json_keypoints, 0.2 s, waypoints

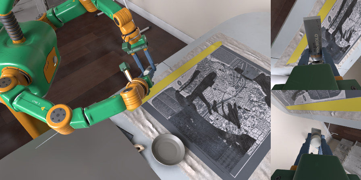R 510 -19 140, 22 86 -46, -85 -6 -52, 29. L 517 22 122, 46 -26 -85, 88 1 48, 33. Camera 484 -574 725, -2 63 -78, 100 5 1
{"right": {"points": [484.4, -123.0, 194.7, 531.3, -17.9, 152.8, 489.5, -21.0, 127.0]}, "left": {"points": [462.0, 53.1, 223.7, 540.9, 22.3, 134.7, 493.9, 21.7, 109.2]}}

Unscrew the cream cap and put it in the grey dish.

{"right": {"points": [483.4, -126.0, 194.3, 522.6, -15.5, 159.4, 496.8, -28.5, 121.6]}, "left": {"points": [471.5, 53.3, 227.8, 541.2, 21.6, 132.0, 494.4, 23.1, 111.1]}}
